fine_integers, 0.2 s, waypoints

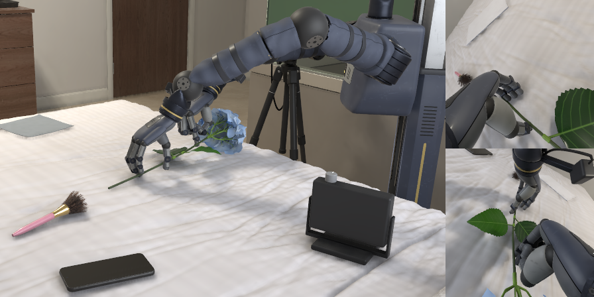R 563 304 43, -9 23 -97, 74 67 9, 0, tips 21 44 80, 17 47 124, 6 43 74, -10 40 66, -23 39 60. L 666 447 20, -9 -3 -100, -94 -34 10, 53, tips 12 -10 124, 21 -78 125, 4 -79 125, -12 -80 122, -28 -78 109. Camera 475 1864 547, 1 -95 -31, -100 -3 5
56341,30416,4345,-11827,-27102,-2667,0,2112,4422,8026,1730,4725,12425,593,4338,7397,-979,4007,6644,-2252,3888,5952,66594,44715,1962,25092,-17571,-918,5319,1225,-1024,12422,2099,-7791,12506,413,-7895,12538,-1177,-7960,12216,-2761,-7775,10909

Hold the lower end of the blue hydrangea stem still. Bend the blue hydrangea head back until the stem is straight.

56255,30419,4307,-11816,-27075,-2631,0,2188,4448,8008,1725,4844,12432,602,4359,7441,-981,4007,6634,-2234,3861,5942,66621,44752,1962,25155,-17456,-941,4028,1524,-1323,12423,2099,-7954,12507,413,-7959,12537,-1211,-7514,12180,-2749,-7817,10908
